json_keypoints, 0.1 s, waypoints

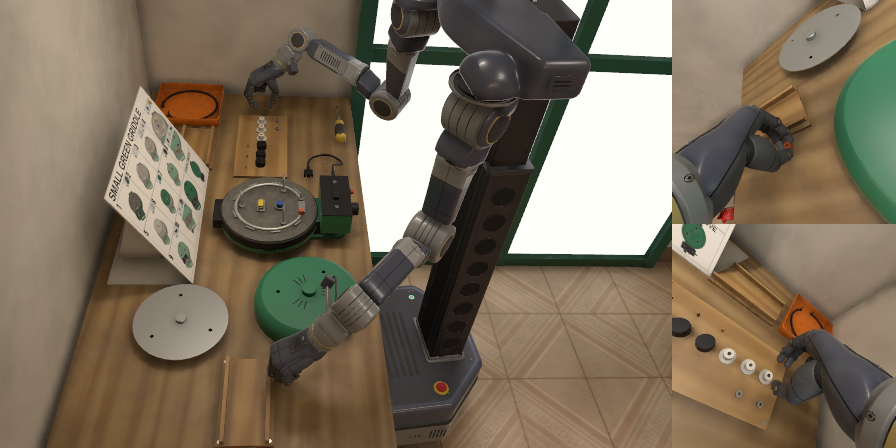R 424 -474 78, 0 0 -100, 99 -11 0, 28, tips 15 25 124, 23 68 125, 6 68 126, -10 40 67, -22 39 60. L 443 429 27, 0 0 -100, -100 -3 0, 2, tips 14 -39 124, 25 -58 125, 6 -53 124, -10 -40 60, -21 -40 54. Base. Camera 544 1090 1092, -17 -70 -69, -98 17 8
{"right": {"points": [424.1, -473.9, 197.7, 399.9, -471.0, 77.7, 447.9, -476.2, 77.6], "thumb": [14.9, 24.9, 124.0], "index": [23.4, 68.2, 125.1], "middle": [6.1, 68.2, 125.6], "ring": [-9.8, 40.3, 66.6], "little": [-21.6, 39.1, 59.6]}, "left": {"points": [443.2, 428.7, 147.1, 432.1, 428.8, 27.1, 453.7, 429.6, 27.0], "thumb": [14.2, -38.9, 123.9], "index": [24.6, -58.3, 125.4], "middle": [5.9, -52.6, 124.1], "ring": [-9.8, -40.0, 59.8], "little": [-21.2, -40.0, 54.1]}, "base": [0.0, 0.0, 0.000]}

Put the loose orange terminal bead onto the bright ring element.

{"right": {"points": [424.0, -473.5, 197.6, 399.6, -470.8, 77.6, 447.9, -475.9, 77.5], "thumb": [15.0, 24.8, 124.0], "index": [23.4, 68.4, 125.1], "middle": [6.1, 68.4, 125.7], "ring": [-9.9, 40.2, 66.4], "little": [-21.4, 39.1, 60.1]}, "left": {"points": [443.2, 428.2, 190.6, 433.2, 428.2, 70.6, 453.2, 428.9, 70.6], "thumb": [17.2, -48.9, 120.9], "index": [23.0, -51.9, 123.1], "middle": [6.0, -50.9, 122.8], "ring": [-9.8, -41.0, 56.8], "little": [-21.3, -41.1, 51.4]}}
